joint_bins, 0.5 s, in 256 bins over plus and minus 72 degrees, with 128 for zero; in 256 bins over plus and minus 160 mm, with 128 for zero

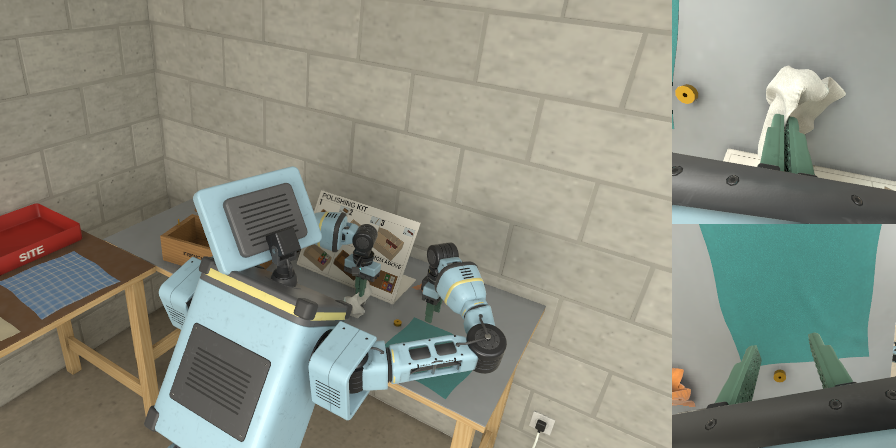R joints 132 56 -80 105 100 -106 -39, 495 -301 133, 0 -1 -100, -100 0 0, 53. L joints 138 5 -95 80 106 -89 74, 512 -37 89, 0 0 -100, -1 100 0, 3. Torso joints 329. Base. Camera -798 -701 1137, 76 45 -48, 53 -84 6

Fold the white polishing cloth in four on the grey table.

128 128 128 128 128 128 128 122 125 121 126 122 126 131 129 9 128 128 128 128
